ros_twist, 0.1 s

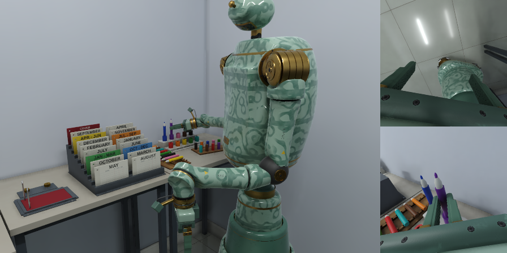R 280 -673 918, 95 -24 -21, -24 -97 1, 15. L 355 247 775, 0 0 -100, 0 -100 0, 110. Base. Camera 474 1032 1321, -17 -96 -23, -98 18 -1

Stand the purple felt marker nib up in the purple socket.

right_twist: {linear: {x: 0.000, y: 0.000, z: -0.037}, angular: {x: 0.00, y: 0.00, z: 0.00}}
right_gripper: {position: 0.000}
left_twist: {linear: {x: 0.000, y: 0.000, z: 0.000}, angular: {x: 0.00, y: 0.00, z: 0.00}}
left_gripper: {position: 0.110}
cmd_vel: {linear: {x: 0.000, y: 0.000}, angular: {z: 0.00}}
